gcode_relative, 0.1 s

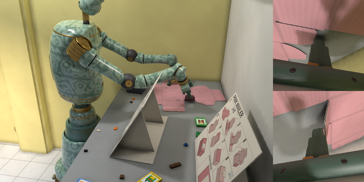R 699 -136 858, 42 27 -86, -1 96 29, 0. L 730 195 816, 51 -1 -86, 9 100 4, 0. Base. Camera 371 -1536 1495, 0 92 -39, 100 -1 -1

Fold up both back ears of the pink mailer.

T1 G91 G1 X1.9 Y14.2 Z2.5 A0.4 B0.1 C0.3 S0.4
T2 G91 G1 X0.0 Y0.0 Z0.0 A0.0 B0.0 C0.0 S0.3
